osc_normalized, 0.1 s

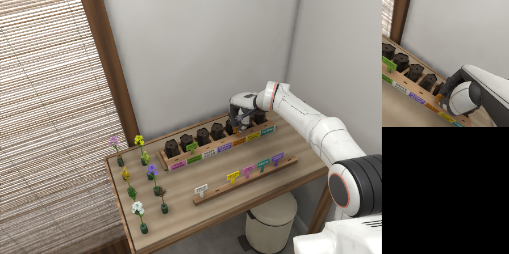R 686 -40 102, 9 2 -100, 99 9 10, 0, tips 22 55 176, 34 76 178, 10 76 178, -15 61 80, -31 59 73. Base. Camera -79 356 918, 70 -19 -68, -33 -94 -8

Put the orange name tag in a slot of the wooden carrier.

[0.000, 0.000, 0.000, 0.000, 0.000, 0.000, 0.97, 0.001, -0.012, 0.001, 0.002, 0.007, 0.000, 0.001, 0.009, 0.001, 0.000, 0.000, 0.000, 0.000, 0.000, 0.000, 0.000, 0.000, 0.000]
